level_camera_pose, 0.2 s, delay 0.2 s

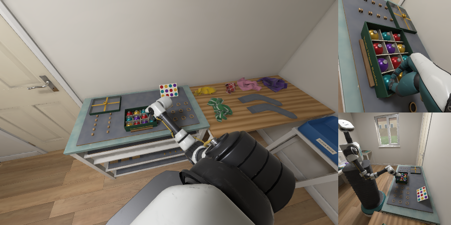R -123 643 501, 0 100 0, -84 0 54, 0, tips 16 36 124, 16 57 125, 7 45 63, -10 43 56, -22 42 51. Base. Head -42 49. Camera 717, 0 75 66, 100 0 0
R469661375500600500416500554000t500500500i500500500m500500500r500500500l500500500 B500500500 E500500

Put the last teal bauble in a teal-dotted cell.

Rt502512496i502488496
